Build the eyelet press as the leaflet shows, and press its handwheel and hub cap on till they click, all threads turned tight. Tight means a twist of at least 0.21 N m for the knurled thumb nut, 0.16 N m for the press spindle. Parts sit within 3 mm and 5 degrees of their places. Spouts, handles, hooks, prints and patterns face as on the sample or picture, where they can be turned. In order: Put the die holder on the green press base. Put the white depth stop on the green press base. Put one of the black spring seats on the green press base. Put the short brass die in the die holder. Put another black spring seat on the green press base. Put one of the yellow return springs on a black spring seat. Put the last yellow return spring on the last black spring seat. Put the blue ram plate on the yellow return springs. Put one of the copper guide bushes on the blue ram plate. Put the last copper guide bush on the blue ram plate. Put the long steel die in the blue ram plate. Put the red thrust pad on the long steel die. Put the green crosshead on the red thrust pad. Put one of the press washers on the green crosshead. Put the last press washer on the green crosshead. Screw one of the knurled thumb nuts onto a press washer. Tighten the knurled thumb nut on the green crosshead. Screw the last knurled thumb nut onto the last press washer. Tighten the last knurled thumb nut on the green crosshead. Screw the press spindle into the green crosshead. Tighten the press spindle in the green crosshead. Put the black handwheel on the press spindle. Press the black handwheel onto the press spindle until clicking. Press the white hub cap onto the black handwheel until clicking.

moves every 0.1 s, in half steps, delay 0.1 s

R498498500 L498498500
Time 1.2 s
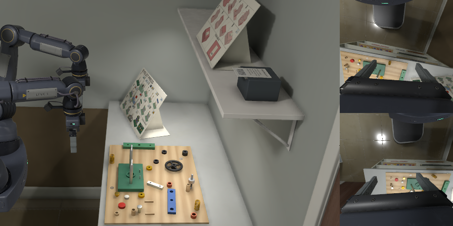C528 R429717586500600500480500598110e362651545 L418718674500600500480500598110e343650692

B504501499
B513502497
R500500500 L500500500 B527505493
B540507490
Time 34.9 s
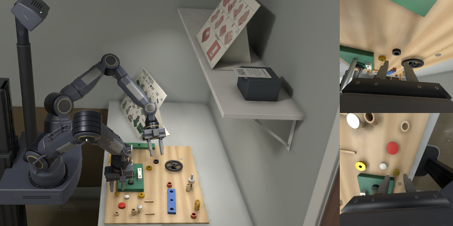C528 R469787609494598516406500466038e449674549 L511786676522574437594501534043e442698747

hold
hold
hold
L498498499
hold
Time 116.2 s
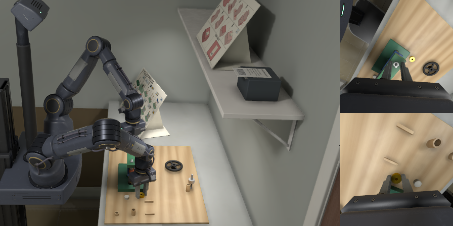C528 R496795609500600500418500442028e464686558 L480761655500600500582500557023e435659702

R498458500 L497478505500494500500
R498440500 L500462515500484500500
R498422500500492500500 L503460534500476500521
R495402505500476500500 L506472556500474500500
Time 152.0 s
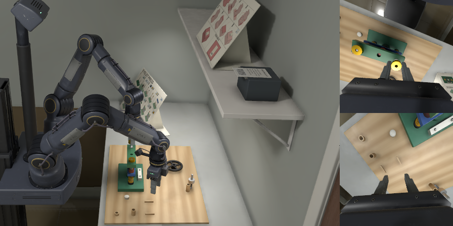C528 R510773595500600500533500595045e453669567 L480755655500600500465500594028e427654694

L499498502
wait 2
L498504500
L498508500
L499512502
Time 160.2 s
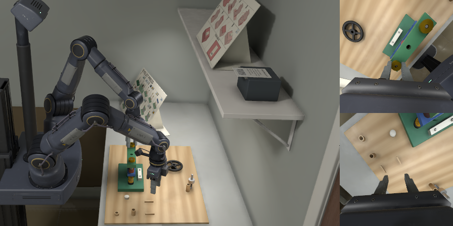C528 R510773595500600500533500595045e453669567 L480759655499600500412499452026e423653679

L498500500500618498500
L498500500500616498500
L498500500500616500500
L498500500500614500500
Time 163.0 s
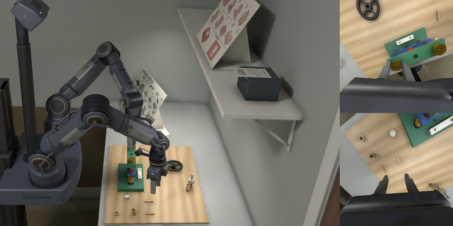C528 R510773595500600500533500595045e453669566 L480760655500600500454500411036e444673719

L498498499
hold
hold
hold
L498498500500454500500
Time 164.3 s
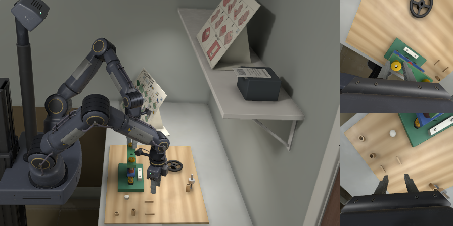C528 R510773595500600500533500595045e453669567 L480760655500600499566500425035e439665711

L498498500500384500500e491486480
L498500500500384500500
L499500502500386500500
L498498500500384500500
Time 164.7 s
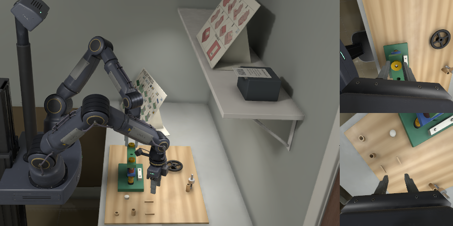C528 R510773595500600500533500595045e453669567 L480760655500600500600500497035e436661707

L498498500500382500500
L498498500500386500500
L498498500500386500500
L498498500500386500500
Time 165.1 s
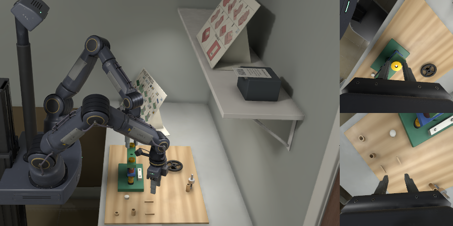C528 R510773595500600500533500595045e453669567 L480760655500600500570500571035e433658701

L498500500500386500500
L498500500500384500500
L496498501500386500500
L498498500500384500500
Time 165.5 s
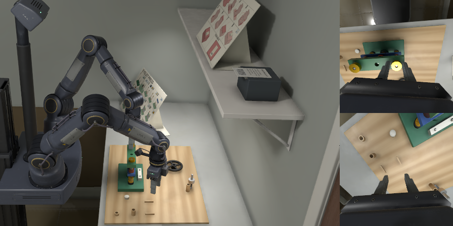C528 R510773595500600500533500595045e453669567 L480760655500600500497500600035e430656695

L498498500500384500500
L498500500500384500500
L496500501500386500500
L496500501500386500500
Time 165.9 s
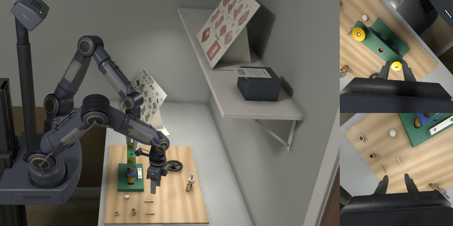C528 R510773595500600500533500595045e453669567 L480760655499600500418500557035e427654688

L498498500500384500500
L498498500500386500500
L498498500500384500465e488498470
L498500500502384500500
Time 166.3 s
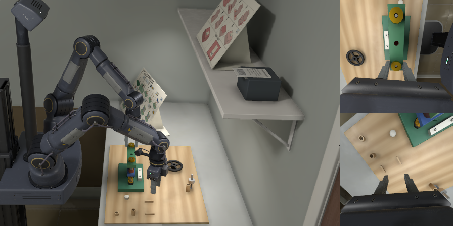C528 R510773595500600500533500595045e453669567 L480760655499600500401499490035e424653682

L499500502502390500500
L498498500500430498500
hold
L496498501500496500500
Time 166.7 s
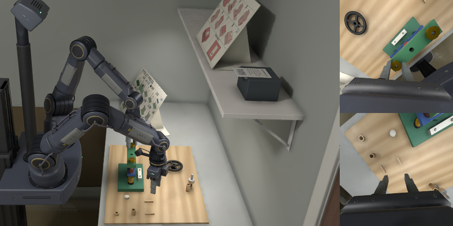C528 R510773595500600500533500595045e453669567 L480760655500600500431500428028e422653676

hold
hold
hold
L496498501500544500500
L496498501500586500500
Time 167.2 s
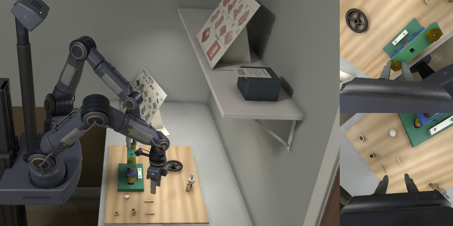C528 R510773595500600500533500595045e453669567 L480760655500600500431500428028e422653676

L496498501500608500500
L498498500500610500500
L498498500500610500500
L498498500500612500500
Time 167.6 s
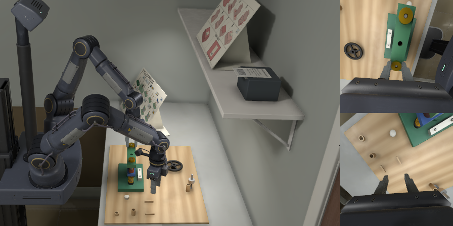C528 R510773595500600500533500595045e453669566 L480760655500600500400500494028e424653682

L498498500500610500500
L498498500500610500500
L498498500500608500500
L498498500500610500500
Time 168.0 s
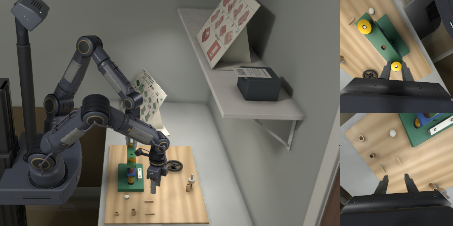C528 R510773595500600500533500595045e453669567 L480760655500600500425500566028e427654689

L498498500500608500500
L498498500500610500500
L498498500500608500500
L498498500500610500500
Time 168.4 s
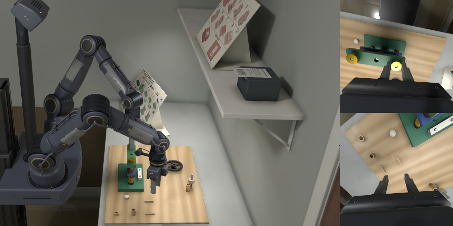C528 R510773595500600500533500595045e453669567 L480760655500600500491500600028e429656694

L498498500500610500500
L498498500500610500500
L498498500500610500500e520516530
L498498500500610500500
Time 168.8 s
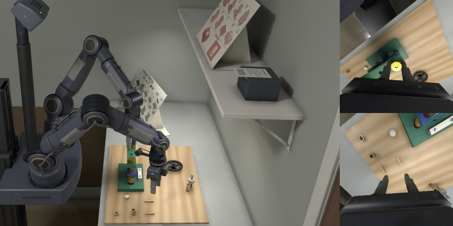C528 R510773595500600500533500595045e453669567 L480760655500600500563500577028e432658700

L498498500500610500500
L498498500500608500500
L498498499500610500500
L498498499500610500500
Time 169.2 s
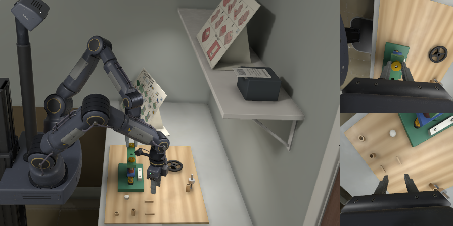C528 R510773595500600500533500595045e453669567 L480760655500600500599500511028e435661705

L498498499500608500500
L498498499500610500500
L498498499500612500500
L498498499500608500500
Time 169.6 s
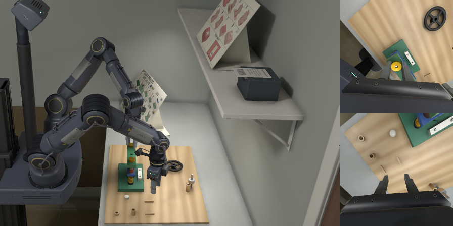C528 R510773595500600500533500595045e453669567 L480760655500600500579500438028e438664710

L498498499500610500500
L498498500500608500500
L498498500500608500500
L498498500500610500510
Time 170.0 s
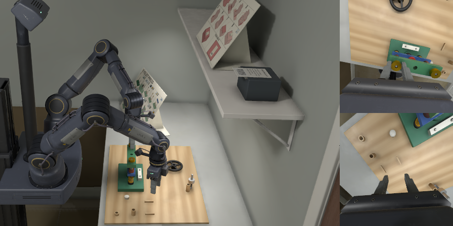C528 R510773595500600500533500595045e453668567 L480760655500600500513500401028e441668714

L496498501500610500507e519530526
L496498501500602500500
L496498501500568500500
L498498500500528500500
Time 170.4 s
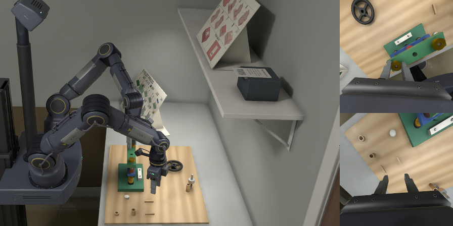C528 R510773595500600500533500595045e453669566 L480760655500600500444500417028e445673719

hold
hold
hold
hold
L496500501500456500500
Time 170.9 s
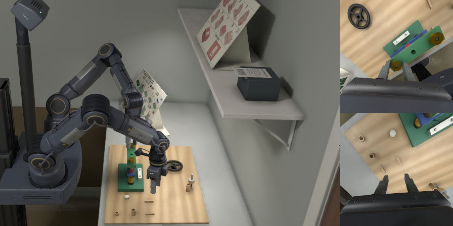C528 R510773595500600500533500595045e453669567 L480760655500600500440500420035e445674720

L496500501500412500500
L498498499500390500500
L498498500500390500500
L498498500500388498500
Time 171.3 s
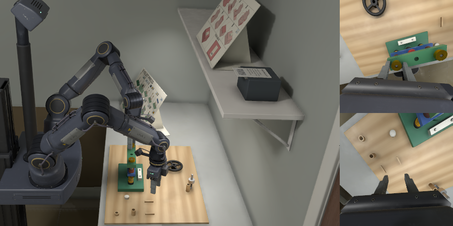C528 R510773595500600500533500595045e453669567 L480760655500600500493500400035e442669716

L498498500500388500500
L498498500500388500500
L500498500500386500500
L498500500500390500500
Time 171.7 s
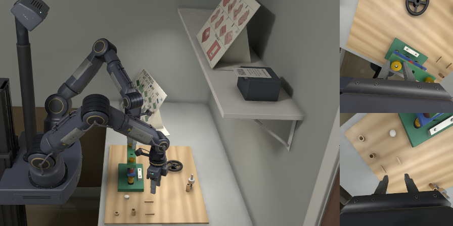C528 R510773595500600500533500595045e453669567 L480760655500600500559500419035e440666712

L498498500500388500500
L496498501500388500500
L498498500500388500500
L498500500500388500500
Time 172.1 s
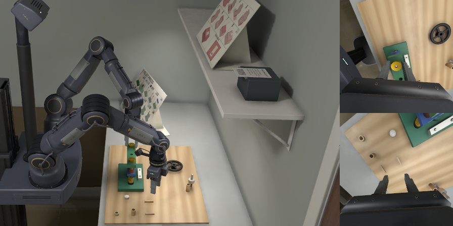C528 R510773595500600500533500595045e453669567 L480760655500600500599500484035e436662707

L498500500500388500500e491490480
L498498500500388500500
L498498500500388500500
L498498500500388500500
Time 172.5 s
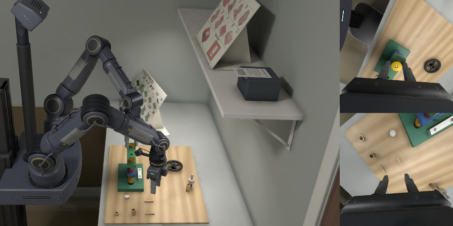C528 R510773595500600500533500595045e453669567 L480760655500600500580500559035e434659702

L498498500500388500500
L498498500500388500500
L498498500500390500500
L498500500500390500500
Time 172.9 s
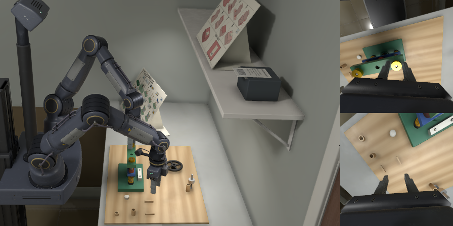C528 R510773595500600500533500595045e453669567 L480760655500600500513500599035e431657697

L498500500500388500500
L498500500500390500500
L496498501500388500500
L496498501500388500500
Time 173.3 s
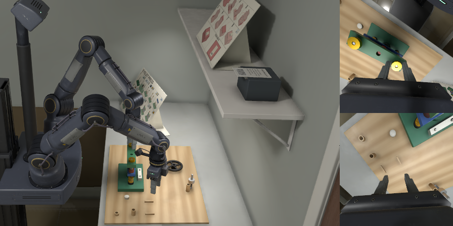C528 R510773595500600500533500595045e453669567 L480760655500600500440500580035e428655691

L498498500500390500500
L498500500500390500500
L498500500500388500500
L498500500500390500500
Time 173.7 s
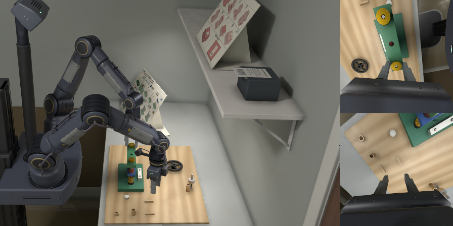C528 R510773595500600500533500595045e453669567 L480760655499600500400500504035e425653683

L498498500500388500465e488498470
L498498500500388500500
L497498503502398500500
L496498501502432500500
